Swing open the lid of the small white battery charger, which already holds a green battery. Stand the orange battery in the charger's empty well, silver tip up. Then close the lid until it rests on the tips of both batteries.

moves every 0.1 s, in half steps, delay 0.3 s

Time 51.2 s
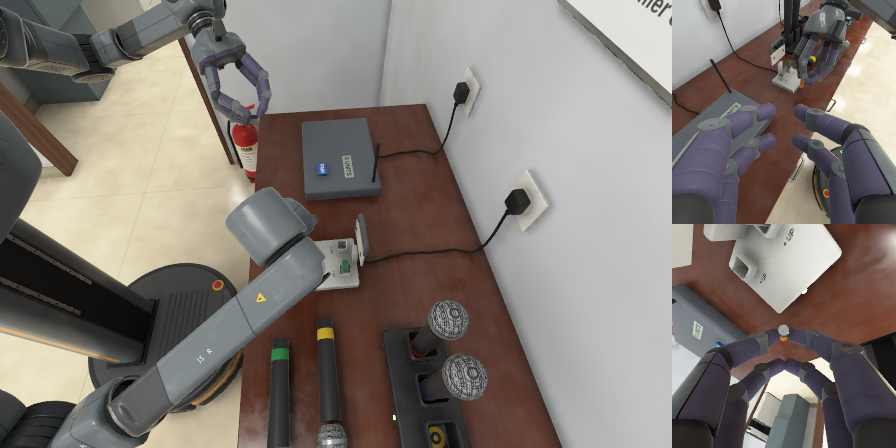C558 R474643334499589545439536429008t522487676i522514676m478508675r478492675e400624239 L452611394547562437420500441021t522520676i522480676m478480676r478520676e329616459

R511496498483478475500
R511498498483478475500
R512498497482478478500
R512496497482478478500
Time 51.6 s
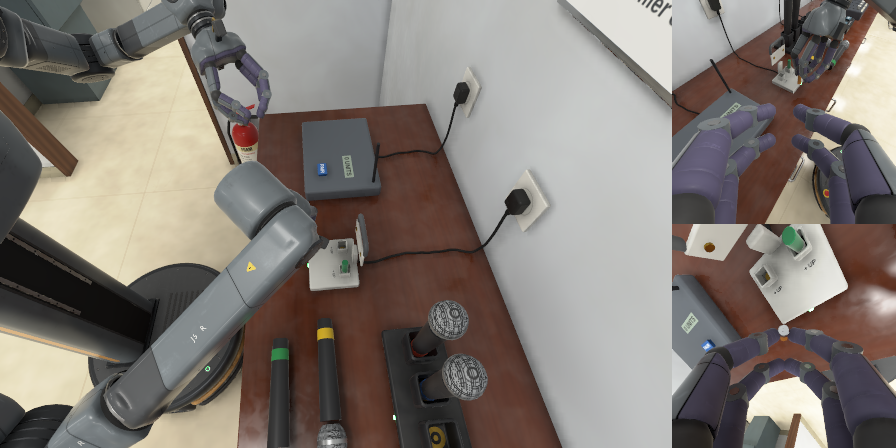C558 R476642333509594533460534415008t522487676i522514676m478508675r478492675e404619237 L452611394547562437420500441021t522520676i522480676m478480676r478520676e329616459

R512498497483478475500
R515498498483478475500e504490495
R515500498484478477500
R516502500484478477500
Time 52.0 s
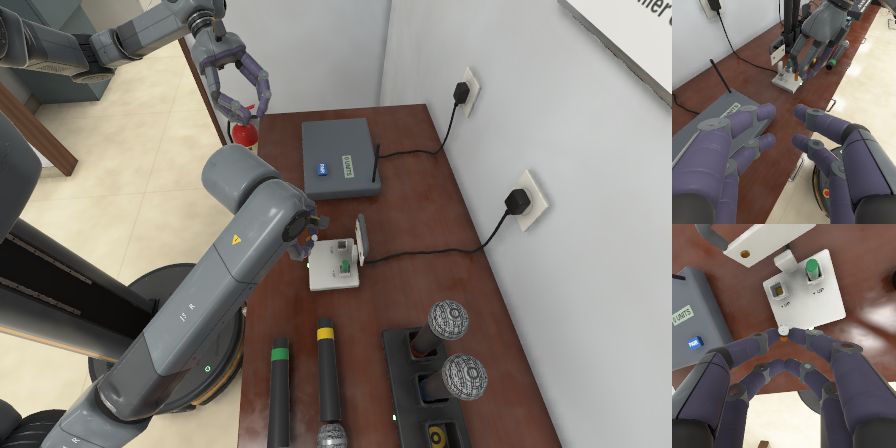C558 R480642332522595523481527406008t522487676i522514676m478508675r478492675e407615236 L452611394547562437420500441021t522520676i522480676m478480676r478520676e329616459

R521502499483478475500i500491497
R528506500481478476500i500492497
R532510502482478478500t500506498i500491496m500494498r500506498
R534512503485478479500i500489496m500492497r500508497
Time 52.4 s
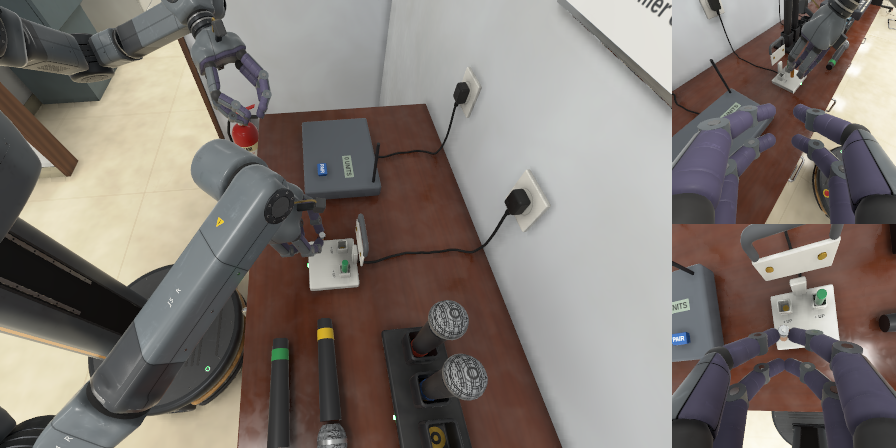C558 R484642332536592516502516401008t522487676i522514676m478508675r478492675e408613234 L452611394547562437420500441021t522520676i522480676m478480676r478520676e328615459

R532512502486480480500t500508497i500488495m500491496r500509496
R524508502491486484500t500509496i500486494m500489495r500511495
R514504501495492491500t500508497i500488495m500491496r500509496
R507502500t500504498i500493497m500496498r500504498
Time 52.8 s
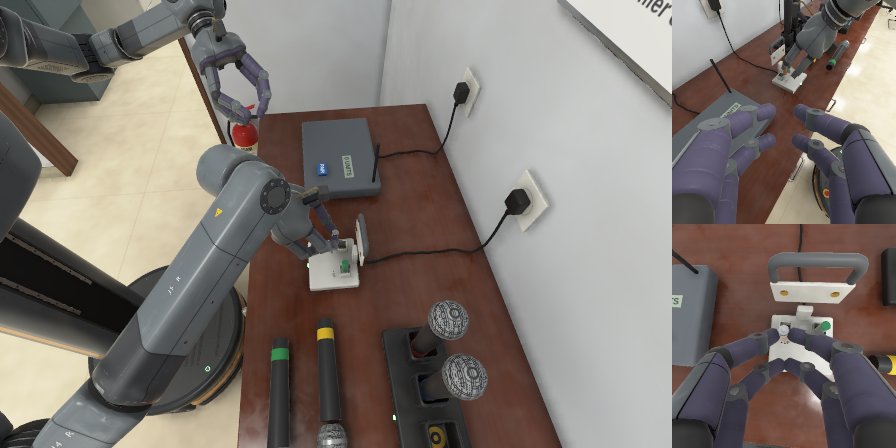C558 R491645332547588511518503402008t522486676i522514676m478508675r478493675e410611234 L452611394547562437420500441021t522520676i522480676m478480676r478520676e328615459

R503500501499500498500
R500500500
Rt500505498
hold
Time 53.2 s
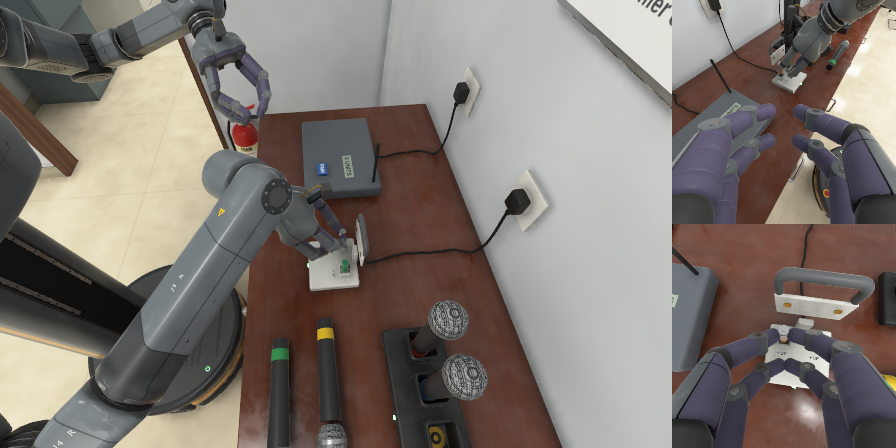C558 R495645332551585511523498403008t522486676i522514676m478508675r478493675e410610234 L452611394547562437420500441021t522520676i522480676m478480676r478520676e328615459

R498502501502500499500
R500504500
R499506498502500496500
R499510498502500496500
R499512498
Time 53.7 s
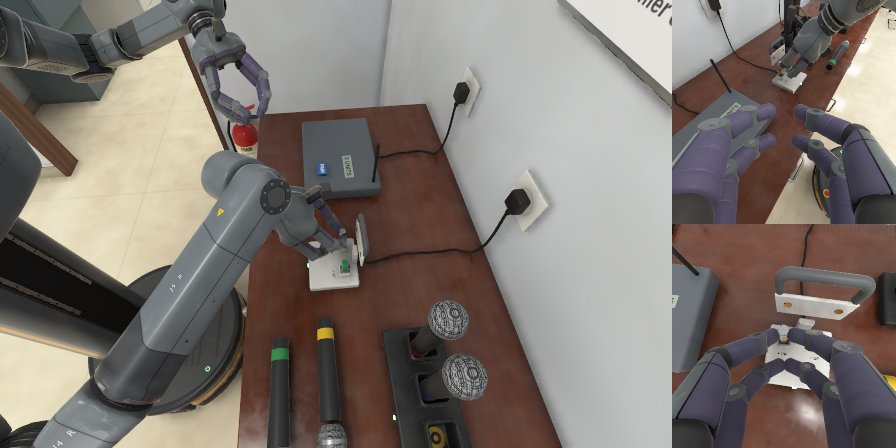C558 R495646332552585511523498403008t522486676i522514676m478508675r478492675e410610234 L452611394547562437420500441021t522520676i522480676m478480676r478520676e328615459

R500512500501500497500
R500514500
R499516498
R499516498
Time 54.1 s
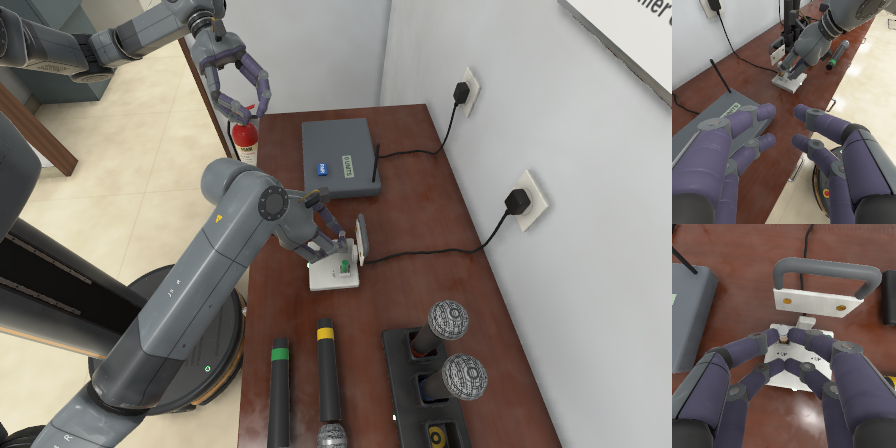C558 R495648332554584512523499403008t522486676i522514676m478508675r478492675e408611232 L452611394547562437420500441021t522520676i522480676m478480676r478520676e328615459

R500516500
R500510500
R500506500
hold
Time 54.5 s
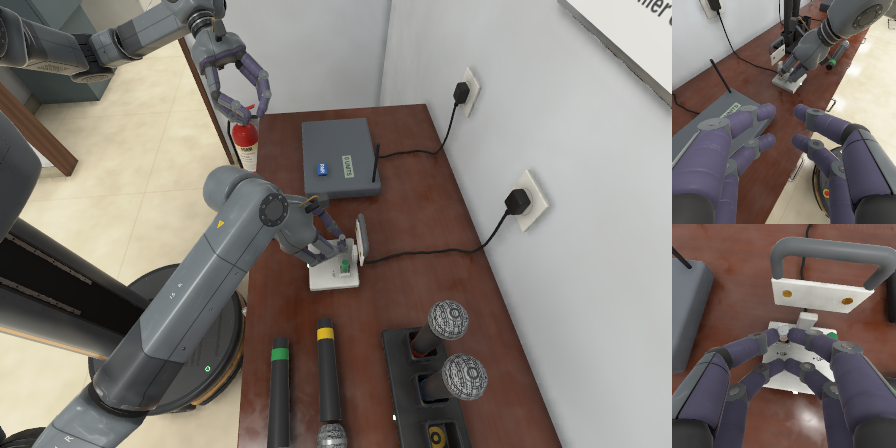C558 R495652332554583512523499403008t522486676i522514676m478508675r478492675e408612232 L452611394547562437420500441021t522520676i522480676m478480676r478520676e328615459

hold
R500502500t500504499i500495498m500497499r500504499
R500504500t500501500i500498500m500499500r500501500
Rt500499500i500501500m500501500r500499500
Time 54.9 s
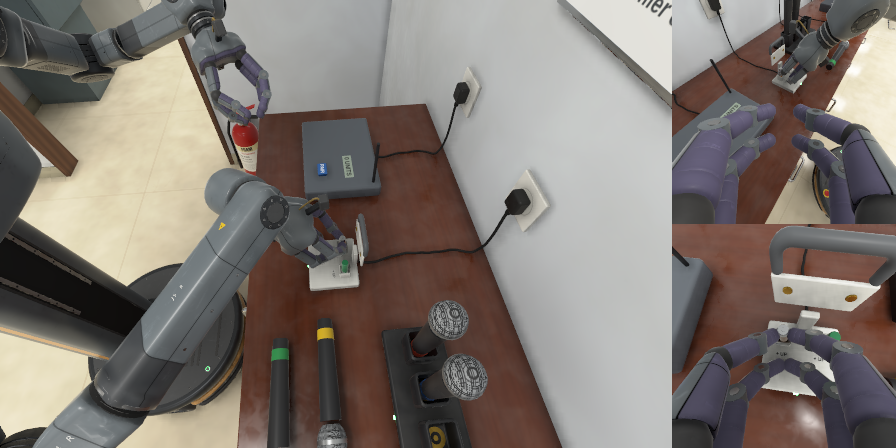C558 R495653332554583512523499403008t522486676i522514676m478508675r478492675e407612232 L452611394547562437420500441021t522520676i522480676m478480676r478520676e328615459

Rt500497500i500503500m500503500r500497500
Rt500490500i500511500m500512500r500487500
R500498500t500492500i500509500m500512500
R500492500m500510501r500490501
